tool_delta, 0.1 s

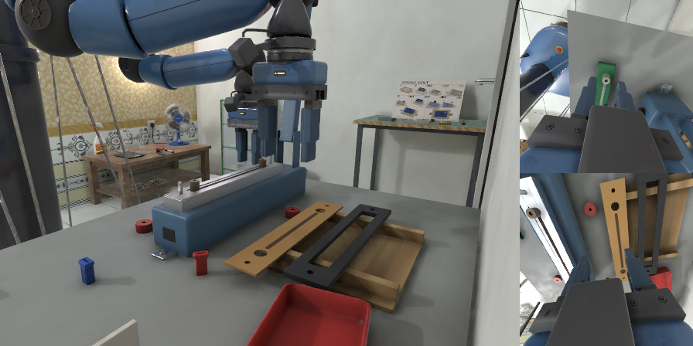R 41 91 480, 0 100 0, 83 0 -56, 57. L -24 169 785, 0 100 0, 82 0 -57, 32. Base. Camera 224, 0 25 97, 100 -1 0

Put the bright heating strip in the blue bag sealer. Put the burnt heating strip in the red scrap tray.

R532463498500500500500 L500500500 B500500500
